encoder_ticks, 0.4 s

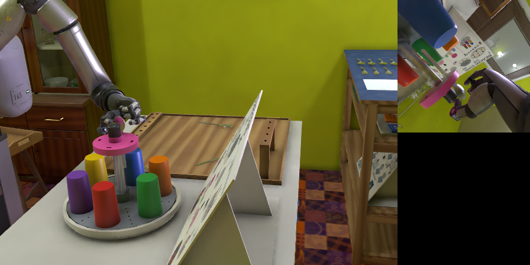R joints 137 -10 23 116 -110 -90 69, 492 -176 999, 9 -100 -3, 100 9 0, 23, tips 13 14 90, 14 64 92, 5 36 62, -8 34 55. Torso joints 725. Base. Camera 897 -1037 1336, -23 90 -37, 97 23 -4
3604,1929,2310,3367,798,1025,2830,23,13,14,90,14,64,92,5,36,62,-8,34,55,725,0,0,2048

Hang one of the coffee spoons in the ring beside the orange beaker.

3642,1919,2352,3355,835,1018,2785,24,13,14,90,14,64,92,5,36,62,-8,34,55,725,0,0,2048
